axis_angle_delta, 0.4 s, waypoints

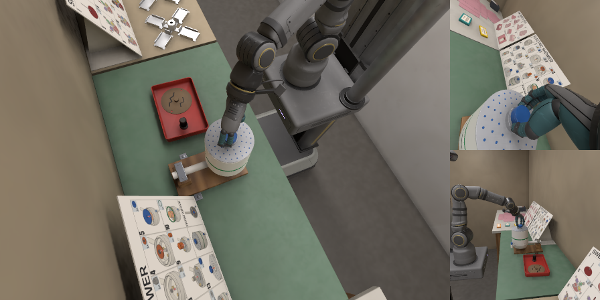R 427 207 212, 0 1 -100, 77 64 1, 26, tips 12 19 104, 21 57 105, 5 60 105. Base. Camera 575 450 804, -19 -33 -92, -93 37 5

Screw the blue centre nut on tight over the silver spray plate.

position: 0.0 0.0 0.0; rotation: 0.00 -0.01 -1.00 15.3; gripper: 1.1; thumb: 0.8 2.1 -0.6; index: -0.2 -1.1 -0.4; middle: -0.1 -1.2 -0.5
base: 0.0 0.0 0.0
